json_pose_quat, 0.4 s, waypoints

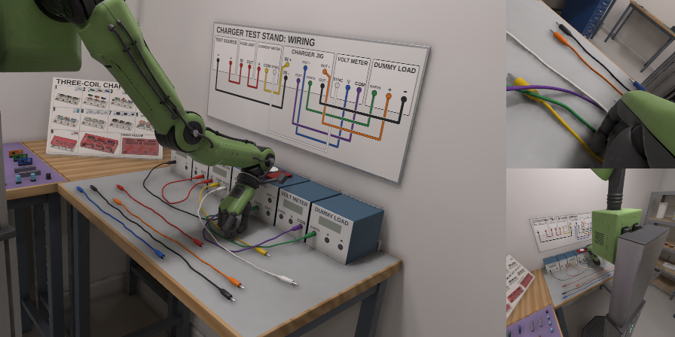R 432 -278 -2, 0 -2 -100, -100 -7 0, 7, tips 17 31 106, 18 63 108, 6 43 74, -10 40 66. Base. Camera -399 -944 536, 76 58 -31, 63 -77 11
{"arm": {"position": [0.432, -0.278, -0.002], "rotation": [0.004, 0.732, -0.681, 0.007], "gripper": 0.007, "thumb": [0.017, 0.031, 0.106], "index": [0.018, 0.063, 0.108], "middle": [0.006, 0.043, 0.074], "ring": [-0.010, 0.040, 0.066]}, "base": [0.000, 0.000, 0.000]}

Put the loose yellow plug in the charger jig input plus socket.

{"arm": {"position": [0.415, -0.340, -0.005], "rotation": [0.038, 0.715, -0.698, 0.028], "index": [0.018, 0.062, 0.108], "middle": [0.006, 0.044, 0.075], "ring": [-0.010, 0.041, 0.066]}, "base": [0.000, 0.000, -0.001]}
